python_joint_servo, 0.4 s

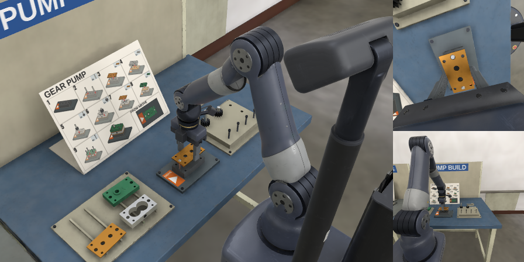R joints 4 34 100 0 46 -96, 459 -24 81, 0 0 -100, -100 -3 0, 56. Torso joints 535. Base. Camera -222 700 1081, 49 -55 -67, -74 -68 2
arm.servo_j([0.062, 0.593, 1.742, 0.006, 0.809, -1.669])
arm.gripper.move(0.056)
torso.move(0.535)
base.move(0.000, 0.000, 0.000)

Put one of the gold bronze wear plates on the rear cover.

arm.servo_j([0.063, 0.657, 1.756, 0.007, 0.731, -1.671])
arm.gripper.move(0.046)
